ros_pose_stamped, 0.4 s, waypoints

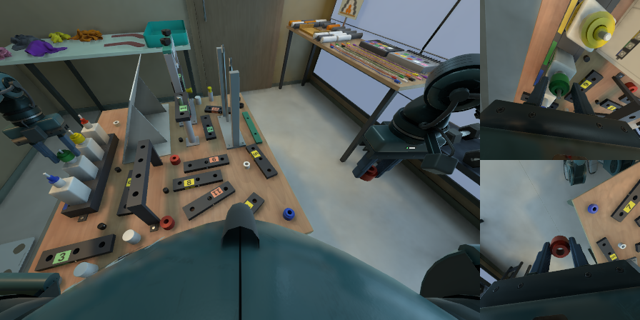R 335 -300 230, 1 0 -100, -1 100 0, 35. L 457 556 151, -17 -11 -98, 51 -86 1, 46. Base. Head 0 50. Camera 106 0 547, 64 0 -77, 0 -100 0
right_pose: {position: {x: 0.3355, y: -0.3000, z: 0.2304}, orientation: {x: -0.004, y: 1.000, z: 0.002, w: 0.003}}
right_gripper: {position: 0.0350}
left_pose: {position: {x: 0.4565, y: 0.5556, z: 0.1511}, orientation: {x: 0.960, y: 0.260, z: -0.098, w: 0.032}}
left_gripper: {position: 0.0458}
base: {forward: 0.0000, left: 0.0000, turn_left: 0.000}
head: {pan: 0.001, tilt: 0.873}

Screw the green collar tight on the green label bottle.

right_pose: {position: {x: 0.3355, y: -0.2999, z: 0.2305}, orientation: {x: -0.004, y: 1.000, z: 0.002, w: 0.003}}
right_gripper: {position: 0.0000}
left_pose: {position: {x: 0.4573, y: 0.5562, z: 0.1522}, orientation: {x: 0.965, y: 0.261, z: -0.025, w: 0.010}}
base: {forward: -0.0001, left: 0.0001, turn_left: 0.000}
head: {pan: 0.001, tilt: 0.872}
